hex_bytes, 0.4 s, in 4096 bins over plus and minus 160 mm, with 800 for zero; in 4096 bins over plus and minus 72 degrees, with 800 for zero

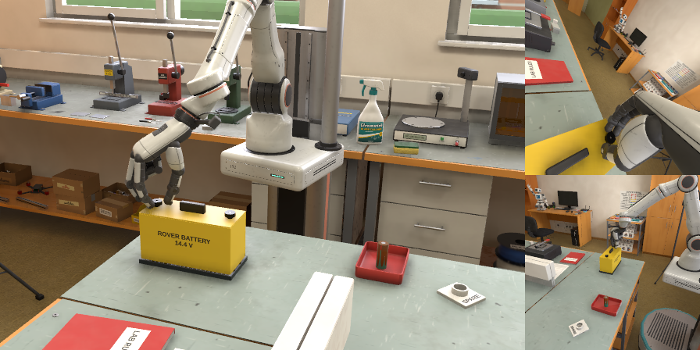R -240 530 1325, 0 100 0, -94 0 -34, 24, tips 22 43 176, 33 88 178, 9 90 177, -13 60 81, -32 59 74. Base. Camera 686, 1 33 94, 100 -2 0

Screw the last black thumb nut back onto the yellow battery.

8017F98078077FF80EFA78189007B97F177C7DF7FA7807D87FB7EE8238117F1813800800800
